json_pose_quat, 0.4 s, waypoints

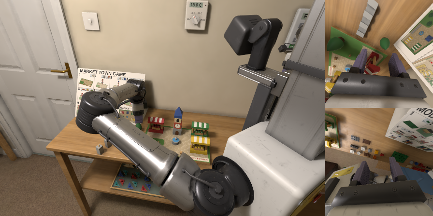R 214 -365 369, 0 0 -100, -19 -98 0, 51. L 591 179 115, 0 0 -100, 95 -31 0, 56. Base. Camera -107 451 676, 71 -42 -56, -50 -86 1
{"right": {"position": [0.214, -0.365, 0.369], "rotation": [0.001, 0.995, -0.097, 0.000], "gripper": 0.051}, "left": {"position": [0.591, 0.179, 0.115], "rotation": [0.000, -0.811, -0.585, 0.003], "gripper": 0.056}, "base": [0.000, 0.000, 0.000]}

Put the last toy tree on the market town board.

{"left": {"position": [0.611, 0.176, 0.092], "rotation": [0.000, -0.806, -0.591, -0.002]}}
